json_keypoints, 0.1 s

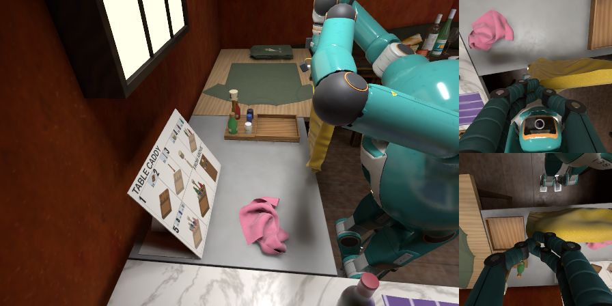R 300 -227 337, -1 0 -100, 0 100 0, 0, tips 0 -7 145, 12 4 147, -12 -3 145. L 301 -17 330, -1 0 -100, -21 -98 0, 0, tips 0 7 145, 12 -2 146, -12 -3 146. Base. Camera 484 718 711, 11 -78 -61, -99 -11 -4
{"right": {"points": [300.7, -227.4, 456.7, 299.7, -236.9, 336.7, 299.7, -216.9, 336.7], "thumb": [0.0, -7.4, 144.9], "index": [11.5, 3.8, 147.1], "middle": [-11.5, -3.0, 145.2]}, "left": {"points": [302.3, -16.4, 449.8, 298.9, -26.4, 329.9, 303.2, -6.9, 329.8], "thumb": [0.0, 6.7, 144.7], "index": [11.5, -2.0, 145.8], "middle": [-11.5, -3.0, 145.8]}, "base": [0.0, 0.0, 0.000]}

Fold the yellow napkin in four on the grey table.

{"right": {"points": [300.6, -227.5, 456.8, 299.7, -237.2, 336.7, 299.7, -216.9, 336.8], "thumb": [0.0, 6.7, 137.7], "index": [11.5, -10.3, 140.8], "middle": [-11.5, -11.6, 140.6]}, "left": {"points": [302.3, -16.3, 449.9, 298.9, -26.3, 329.9, 303.2, -6.8, 329.8], "thumb": [0.0, -6.9, 137.6], "index": [11.5, 6.9, 140.7], "middle": [-11.5, 7.3, 140.8]}}
